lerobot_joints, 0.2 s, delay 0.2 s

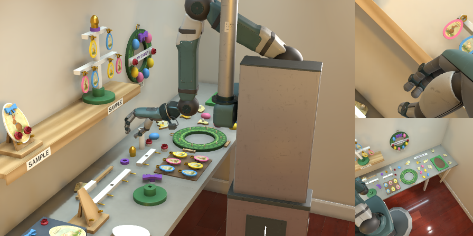R joints -95 52 129 -69 0, 0 525 256, -4 52 -85, -8 85 52, 18, tips 15 30 124, 24 63 125, 6 63 126. Torso joints 828. Base. Camera -1629 -132 1046, 88 26 -39, 29 -96 1
{"j1.pos": -94.9, "j2.pos": 52.3, "j3.pos": 128.6, "j4.pos": -69.3, "j5.pos": -0.2, "grip.pos": 19, "thumb_x.pos": 15.2, "thumb_y.pos": 30.1, "thumb_z.pos": 124.4, "index_x.pos": 23.8, "index_y.pos": 63.3, "index_z.pos": 125.4, "middle_x.pos": 6.0, "middle_y.pos": 63.3, "middle_z.pos": 125.5, "t1.pos": 828.4, "forward.pos": 0.0, "left.pos": 0.0, "turn_left.pos": 0.0}

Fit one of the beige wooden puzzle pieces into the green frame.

{"j1.pos": -94.9, "j2.pos": 51.8, "j3.pos": 128.9, "j4.pos": -69.2, "j5.pos": -0.2, "grip.pos": 19, "thumb_x.pos": 15.2, "thumb_y.pos": 30.2, "thumb_z.pos": 124.4, "index_x.pos": 23.8, "index_y.pos": 63.4, "index_z.pos": 125.4, "middle_x.pos": 6.0, "middle_y.pos": 63.2, "middle_z.pos": 125.5, "t1.pos": 786.5, "forward.pos": 0.0, "left.pos": 0.0, "turn_left.pos": 0.0}
